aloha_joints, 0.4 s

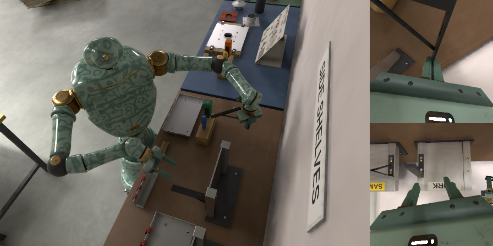R joints 92 27 -95 111 49 -59 69, 550 34 249, 65 53 -55, -71 68 -18, 60. L joints 83 64 -70 77 119 -115 36, 515 488 199, 1 2 -100, 24 97 3, 3. Torso joints 321. Base. Camera 1061 -112 1273, -55 25 -80, 51 86 -7
[1.442, 1.124, -1.227, 1.346, 2.078, -2.010, 0.620, 0.02, 1.611, 0.475, -1.651, 1.934, 0.855, -1.028, 1.205, 0.55, 0.321, 0.000, 0.000, 0.000]

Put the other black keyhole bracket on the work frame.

[1.670, 0.862, -1.374, 1.161, 2.304, -2.335, 1.027, 0.00, 1.629, 0.334, -1.663, 2.031, 0.720, -1.220, 1.205, 0.55, 0.321, 0.000, 0.000, 0.000]
